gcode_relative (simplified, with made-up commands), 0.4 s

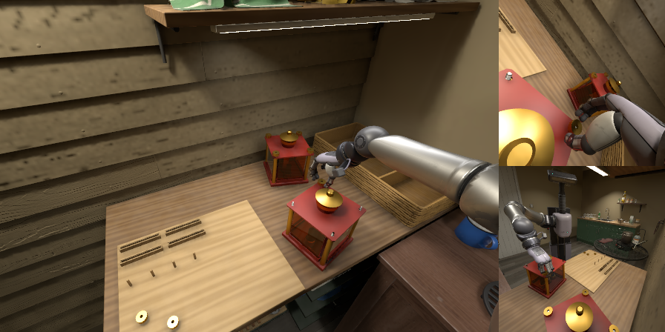R 625 -225 157, -2 -1 -100, 88 48 -2, 31, tips 13 17 104, 20 61 105, 5 62 105, -8 34 55. Base. Camera 137 -5 593, 79 -2 -61, -2 -100 0

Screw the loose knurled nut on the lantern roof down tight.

G91 G1 X0.7 Y0.3 Z0.4 A0.4 B-0.6 C18.0 S22.1
M100 (thumb) 0.1 3.9 0.0
M100 (index) 0.0 -3.4 -0.2
M100 (middle) 0.0 -5.1 0.0
